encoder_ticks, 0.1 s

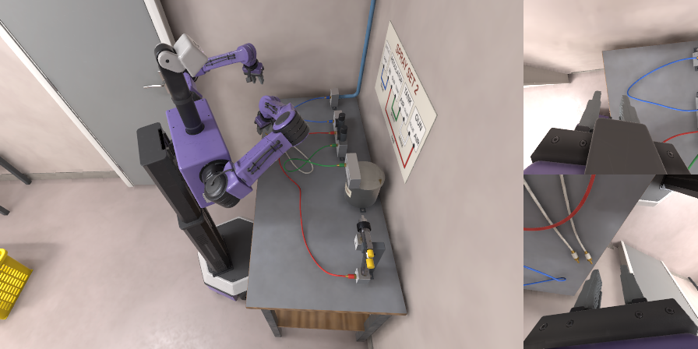R joints 117 -2 66 98 -40 -49 -12, 343 182 166, -12 39 -91, -96 -27 1, 34. L joints 117 94 76 122 -65 -119 114, 433 464 248, 25 28 -93, 74 -67 0, 34. Torso joints 734. Base. Camera 86 -809 1080, 13 62 -77, 93 -35 -12
3379,2020,2803,3159,1598,1494,1914,34,3382,3116,2916,3435,1303,691,3343,34,734,0,0,2048

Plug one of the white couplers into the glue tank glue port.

3243,1898,2787,2936,1583,1478,1846,34,3382,3117,2915,3436,1301,693,3341,34,734,0,0,2048
